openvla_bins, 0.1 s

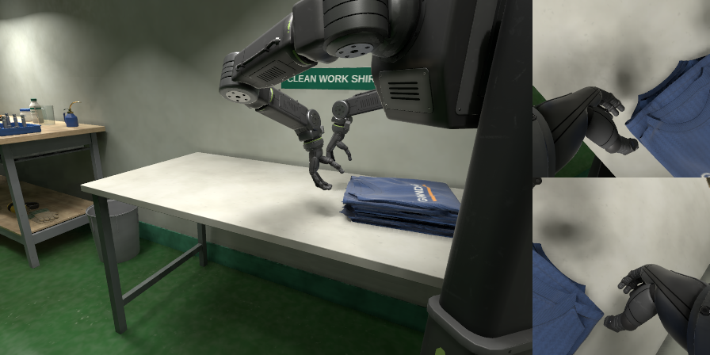R 295 -62 1139, 52 84 19, -81 41 42, 50, tips 13 8 104, 18 70 105, 3 70 105, -11 71 102, -24 72 92. L 220 3 938, 80 59 -12, 50 -76 -42, 50, tips 12 -8 104, 18 -70 105, 3 -71 105, -11 -71 102, -23 -73 92. Base. Camera 408, 1 -96 -30

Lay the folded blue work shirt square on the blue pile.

129 120 125 128 128 126 156 128 128 128 128 128 128 128 128 128 128 128 128 128 128 128 128 121 126 127 128 127 159 128 128 128 128 128 128 128 128 128 128 128 128 128 128 128 128 128 128
